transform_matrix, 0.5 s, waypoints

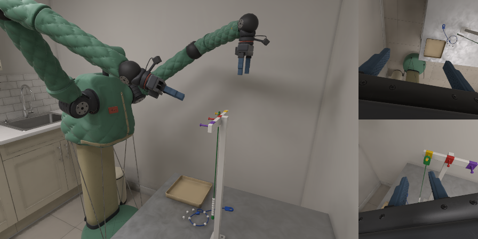R 784 -260 531, 85 36 -40, 48 -84 27, 42. L 908 116 609, 0 0 -100, 0 -100 0, 110. Camera 1167 -895 657, -50 82 -28, 85 52 1
right matrix: 0.235 0.477 0.847 0.784 0.417 -0.836 0.355 -0.260 0.878 0.270 -0.395 0.531; gripper: 0.042
left matrix: 1.000 0.000 -0.001 0.908 0.000 -1.000 0.003 0.116 -0.001 -0.003 -1.000 0.609; gripper: 0.110

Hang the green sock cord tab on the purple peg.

right matrix: 0.341 0.097 0.935 0.837 0.036 -0.995 0.090 -0.242 0.939 0.003 -0.343 0.502
left matrix: 1.000 0.000 0.000 0.910 0.000 -1.000 0.001 0.117 0.000 -0.001 -1.000 0.608
